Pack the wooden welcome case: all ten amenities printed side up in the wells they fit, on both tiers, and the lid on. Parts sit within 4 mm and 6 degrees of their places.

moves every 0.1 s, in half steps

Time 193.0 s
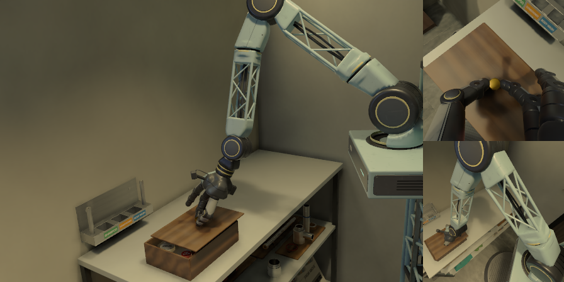C517 R479671588450587497487496599017t500481675i530594677m500522678r470607671e545502613

R473506495499500499500
R476510495
R484510498
R493512498
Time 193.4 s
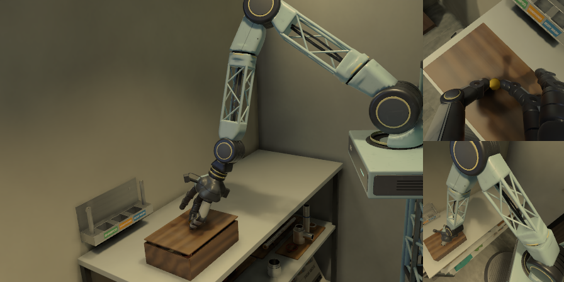C517 R474674587451587496487497599017t500481675i530594677m500522678r470607671e542505612

R499510499
R500508500
R501506501
R500506500
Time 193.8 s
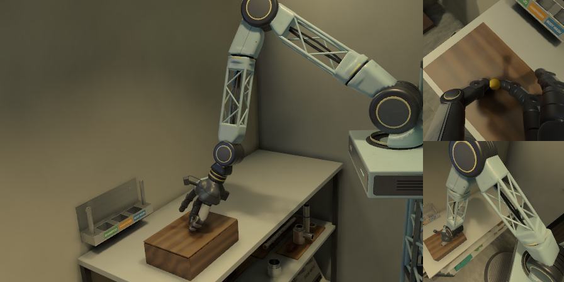C517 R474676587451587496487497599017t500481675i530594677m500522678r470607671e541507612

hold
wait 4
R500504500t500514494m500475490
Rt500499500m500499500
Rm500501500
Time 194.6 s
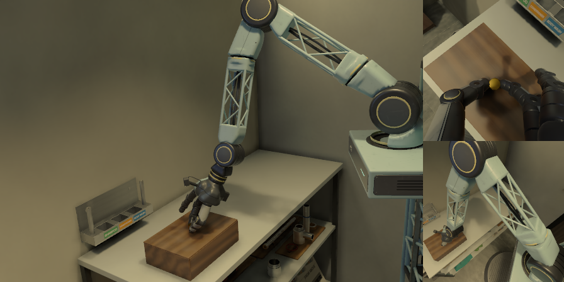C517 R474676587451587497487497599020t500479675i530594677m500523678r470608671e540508612

hold
Rt500499500
Rm500500499
Rt500494500i500502499m500504500
R501498499i500507497m500502500r500503498
R503482500t500489501i500515492m500505500r500507495
R503458500t500488501i500517490m500507500r500512490
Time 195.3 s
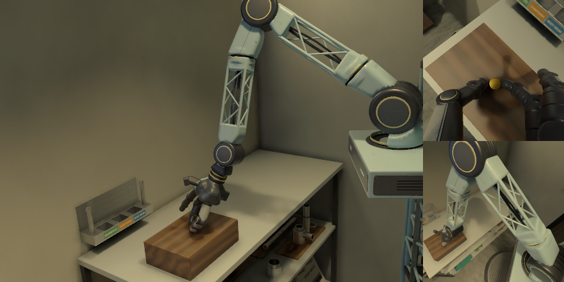C517 R474675587451587496487497599030t500474675i530601673m500527678r470610669e541506612

R508428500t500489501i500519487m500509500
R517412498t500489500i500515489m500511500r500509492
R535410497t500489500i500511492m500511500
R554418493t500488500i500506495m500511500
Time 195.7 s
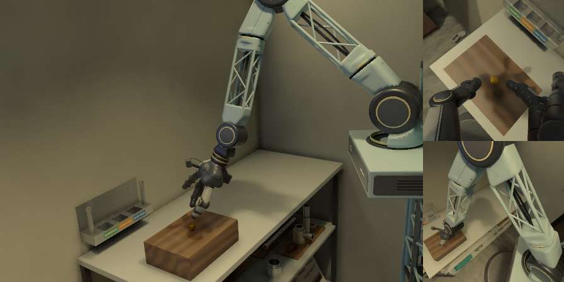C517 R478658587451587497487497599055t500461676i530622660m500539678r470616665e553491607

R572434489t500488500m500511500r500508493
R580450488t500488500i500502498m500512500
R575468489t500488500m500512500r500507494
R562480493t500488500m500512500r500506495
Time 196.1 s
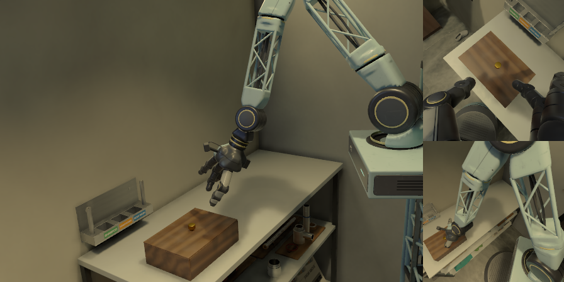C517 R494646584450587497487497599082t500447676i530622659m500553678r470620662e567479604

R544488494t500487500m500511500
R528494495t500487500m500511500r500504496
R514498498t500487500m500511500r500502498
Rt500487500m500512500
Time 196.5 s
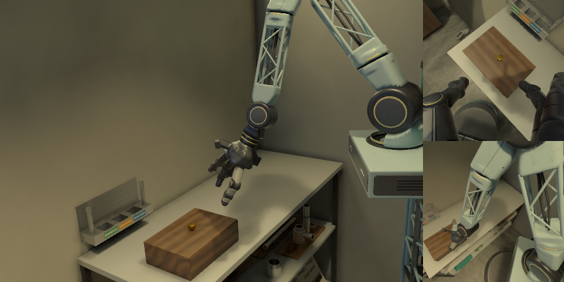C517 R501645583451587497487497599111t500433676i530623659m500567678r470623659e572476604

Rt500488500m500512500r500503497
Rt500488500m500511500
Rt500489500m500511500
Rt500487499m500511499
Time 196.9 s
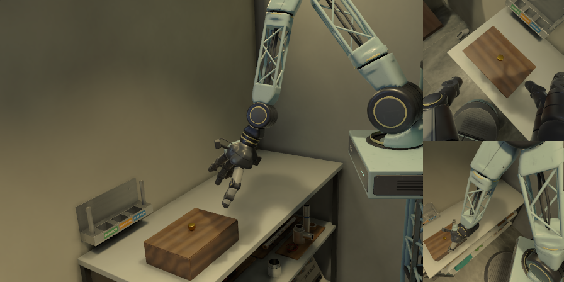C517 R501645583451587496487497599140t500418676i530623659m500582679r470622659e572476604

Rt500490500m500508499
Rt500494500m500505500
Rt500496500
hold
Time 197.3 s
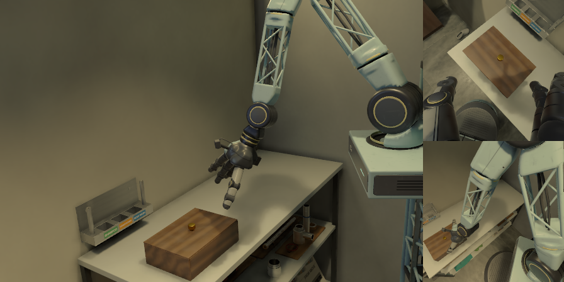C517 R501645583451587496487497599152t500408676i530623659m500591678r470622659e572476604

hold
hold
hold
hold
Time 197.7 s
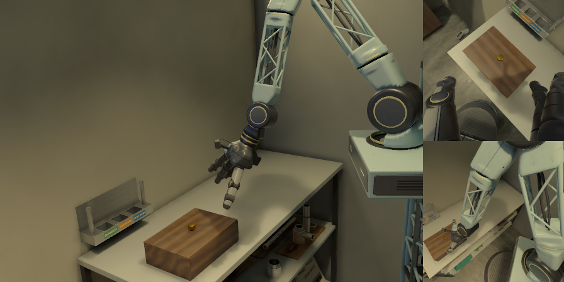C517 R501645583451587496487497599152t500407676i530623659m500591678r470622659e572476604

hold
hold
hold
hold
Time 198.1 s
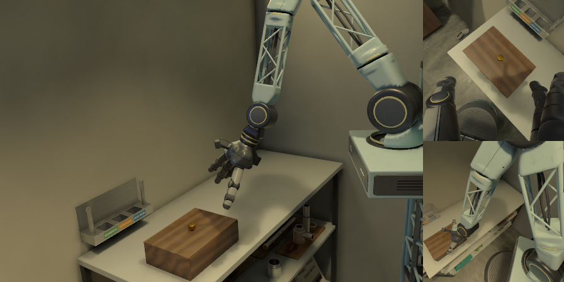C517 R501645583451587496487497599152t500407676i530623659m500591678r470622659e572476604

done
